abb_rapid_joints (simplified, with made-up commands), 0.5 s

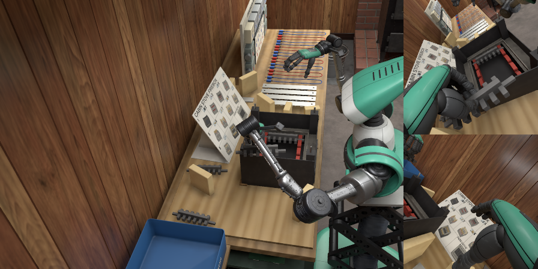R joints 25 48 53 124 99 -97 -8, 363 -362 314, 47 33 -82, 68 46 57, 96, tips 15 -12 123, 21 106 124, 4 106 125, -13 107 122, -28 104 102. L joints 109 51 -66 89 127 -93 -33, 456 154 301, -8 -6 -99, -9 99 -5, 6, tips 14 -38 124, 21 -60 126, 4 -59 124, -12 -57 121, -27 -56 109. Torso joints 227. Base. Camera 258 1339 1360, 26 -73 -63, -96 -25 -11
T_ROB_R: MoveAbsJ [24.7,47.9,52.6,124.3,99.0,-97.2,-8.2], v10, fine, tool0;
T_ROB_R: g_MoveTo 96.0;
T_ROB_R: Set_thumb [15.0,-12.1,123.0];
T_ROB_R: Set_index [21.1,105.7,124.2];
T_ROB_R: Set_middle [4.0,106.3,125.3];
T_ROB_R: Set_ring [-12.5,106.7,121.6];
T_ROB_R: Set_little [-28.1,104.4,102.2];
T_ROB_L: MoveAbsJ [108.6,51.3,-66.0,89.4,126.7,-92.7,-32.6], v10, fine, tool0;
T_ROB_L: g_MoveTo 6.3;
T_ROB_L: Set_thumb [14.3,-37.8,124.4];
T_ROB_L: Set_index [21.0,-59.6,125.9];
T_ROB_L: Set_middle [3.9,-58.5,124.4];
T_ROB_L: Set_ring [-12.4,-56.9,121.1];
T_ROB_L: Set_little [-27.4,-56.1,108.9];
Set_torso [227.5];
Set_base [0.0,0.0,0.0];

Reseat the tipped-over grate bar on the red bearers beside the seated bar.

T_ROB_R: MoveAbsJ [25.1,48.4,52.7,124.1,99.4,-97.3,-7.9], v10, fine, tool0;
T_ROB_R: Set_thumb [14.9,-12.0,123.1];
T_ROB_R: Set_index [21.1,105.6,124.3];
T_ROB_L: MoveAbsJ [113.2,38.7,-69.2,92.4,126.1,-83.7,-21.6], v300, fine, tool0;
T_ROB_L: g_MoveTo 0.0;
T_ROB_L: Set_thumb [18.9,-70.4,107.6];
T_ROB_L: Set_index [19.7,-39.2,117.0];
T_ROB_L: Set_middle [4.0,-52.7,121.6];
T_ROB_L: Set_ring [-12.1,-54.5,119.8];
T_ROB_L: Set_little [-27.4,-55.9,108.9];
Set_torso [225.0];
Set_base [0.1,0.1,0.0];
